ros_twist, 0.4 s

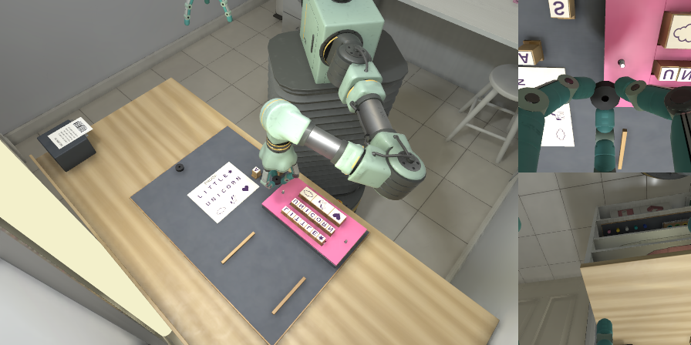R 423 -158 236, 0 0 -100, 0 100 0, 142, tips 0 -82 147, 71 41 147, -71 41 147. L 277 453 98, 0 0 -100, -94 34 0, 20, tips 0 18 146, 15 -9 146, -16 -9 146. Base. Camera 383 967 882, -6 -57 -82, -99 13 -1

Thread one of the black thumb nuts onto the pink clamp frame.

right_twist: {linear: {x: 0.000, y: 0.000, z: 0.000}, angular: {x: 0.00, y: 0.00, z: 0.00}}
right_gripper: {position: 0.142}
right_thumb: {thumb_x: 0.000, thumb_y: 0.000, thumb_z: 0.000}
right_index: {index_x: 0.000, index_y: 0.000, index_z: 0.000}
right_middle: {middle_x: 0.000, middle_y: 0.000, middle_z: 0.000}
left_twist: {linear: {x: -0.025, y: 0.009, z: -0.014}, angular: {x: 0.00, y: -0.01, z: 0.04}}
left_gripper: {position: 0.005}
left_thumb: {thumb_x: 0.000, thumb_y: 0.000, thumb_z: 0.000}
left_index: {index_x: 0.000, index_y: 0.000, index_z: 0.000}
left_middle: {middle_x: 0.000, middle_y: 0.000, middle_z: 0.000}
cmd_vel: {linear: {x: 0.000, y: 0.000}, angular: {z: 0.000}}
